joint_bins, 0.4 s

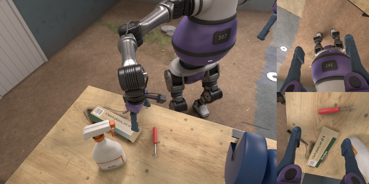R joints 86 64 -74 53 -96 101 -58, 517 -616 127, -2 7 -100, 73 -68 -6, 100. L joints 114 6 -86 80 -68 100 -104, 444 -25 283, 0 0 -100, 0 -100 0, 100. Torso joints 257. Camera 872 -696 666, -65 15 -74, 31 95 -9

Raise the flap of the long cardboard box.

147 116 103 110 118 128 147 255 128 128 128 127 128 128 128 255 127
